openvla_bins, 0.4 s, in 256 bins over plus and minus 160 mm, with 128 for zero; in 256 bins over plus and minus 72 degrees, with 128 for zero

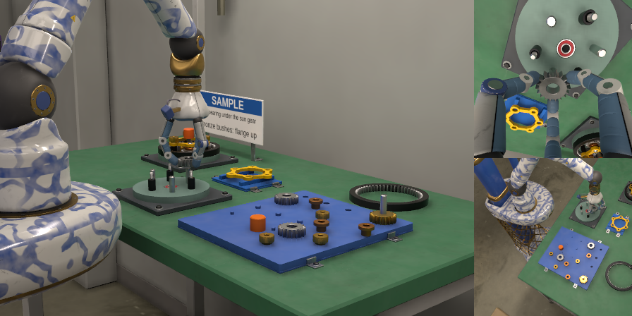R -106 1 1462, 0 98 22, -59 -18 79, 41, tips 0 -29 146, 25 14 146, -25 14 146. Base. Camera 1223, 0 -98 -22

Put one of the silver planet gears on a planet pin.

128 138 130 127 128 128 48 128 128 128 128 128 128 128 128 128 128 128 128
